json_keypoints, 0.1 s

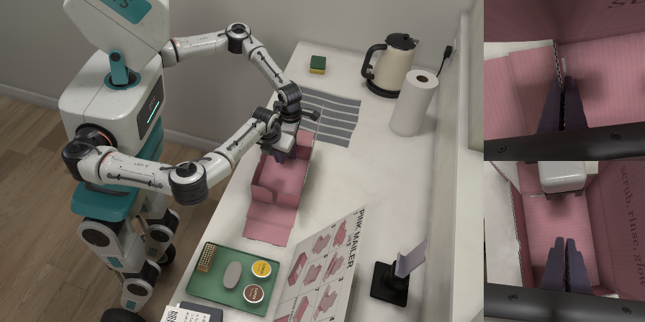R 531 68 113, 21 37 -91, 94 -33 8, 4. L 564 195 16, 15 -1 -99, -7 -100 0, 3. Base. Camera 586 -985 1179, -12 68 -72, 98 21 4
{"right": {"points": [505.7, 24.0, 221.4, 519.5, 72.1, 111.7, 542.1, 64.2, 113.7]}, "left": {"points": [545.6, 196.7, 135.0, 563.2, 184.1, 16.4, 564.8, 206.9, 16.4]}, "base": [0.0, 0.0, 0.000]}

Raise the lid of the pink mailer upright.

{"right": {"points": [501.9, 16.7, 223.8, 516.0, 62.8, 112.6, 546.7, 46.3, 115.1]}, "left": {"points": [547.8, 197.2, 118.0, 565.3, 183.8, -0.6, 567.1, 208.1, -0.5]}}
